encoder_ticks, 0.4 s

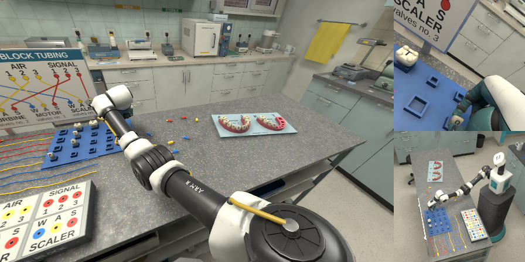R joints 69 0 43 -10 -71 24, 751 -259 919, 3 8 -100, 92 -39 0, 1, tips 15 34 124, 17 57 125, 7 44 66, -9 40 59, -21 40 53. Torso joints 276. Base. Head -46 35. Camera 100 -66 1385, 51 -58 -63, -71 -70 7
2833,2052,2542,1933,1240,2324,1,15,34,124,17,57,125,7,44,66,-9,40,59,-21,40,53,276,0,0,2048,1527,2451

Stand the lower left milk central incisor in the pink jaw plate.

2862,2056,2569,1940,1186,2310,0,17,49,118,19,43,120,7,44,64,-10,41,57,-21,41,52,276,0,0,2048,1527,2451
